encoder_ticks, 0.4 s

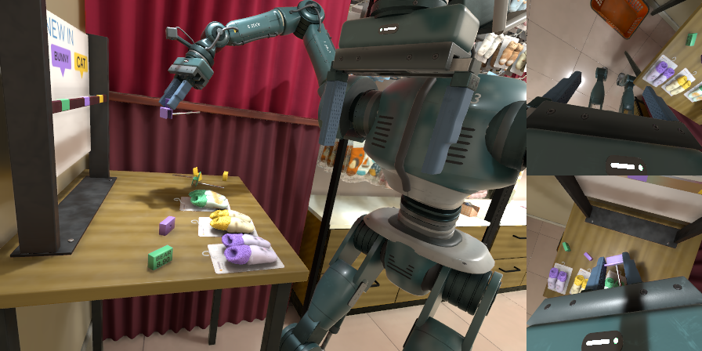R joints 4 143 -23 109 -26 33 -26, 444 -449 268, 55 8 -83, 17 -99 2, 29. L joints 115 28 -90 98 114 -98 72, 417 81 275, 0 0 -100, 0 -100 0, 110. Torso joints 335. Base. Camera 688 231 304, -62 -74 -26, -78 61 14
2091,3670,1791,3286,1753,2421,1757,29,3359,2365,1024,3160,3344,928,2864,110,335,0,0,2048

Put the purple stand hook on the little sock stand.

1988,3723,1917,3217,1518,2434,2282,21,3358,2366,1023,3161,3343,929,2863,110,336,0,0,2048
